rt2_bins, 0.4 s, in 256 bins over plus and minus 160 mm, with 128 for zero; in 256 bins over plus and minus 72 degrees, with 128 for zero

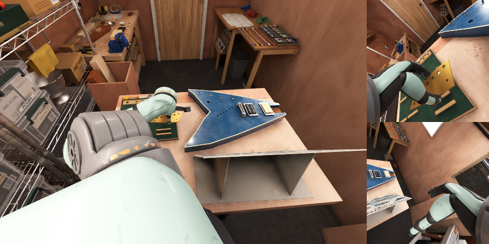R 337 38 574, 0 0 -100, 100 0 0, 81, tips 13 -10 103, 18 89 104, 3 90 105. L 205 518 93, 0 -1 -100, -29 -96 1, 50, tips 13 -7 104, 20 -70 106, 5 -69 105. Base. Head 60 49. Camera 28 70 605, 33 57 -75, 87 -50 0

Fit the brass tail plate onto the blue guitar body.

0 130 128 128 128 128 128 0 128 128 128 128 128 128 128 128 128 203 146 130 128 128 139 142 128 128 128 128 128 128 128 128 128 128 128 128 128 128
